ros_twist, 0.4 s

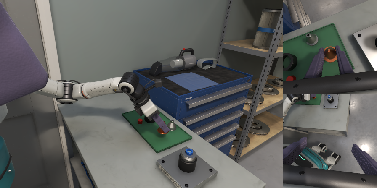R 338 -158 534, 16 39 -90, 42 -86 -30, 128. L 580 361 73, 57 12 -81, 20 -98 0, 32. Base. Camera 408 -280 533, 10 90 -43, 99 -9 4

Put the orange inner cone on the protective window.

right_twist: {linear: {x: 0.000, y: 0.000, z: 0.000}, angular: {x: 0.00, y: 0.00, z: 0.00}}
right_gripper: {position: 0.128}
left_twist: {linear: {x: 0.017, y: -0.210, z: 0.082}, angular: {x: -0.01, y: 0.00, z: -0.40}}
left_gripper: {position: 0.022}
cmd_vel: {linear: {x: 0.000, y: 0.000}, angular: {z: 0.000}}
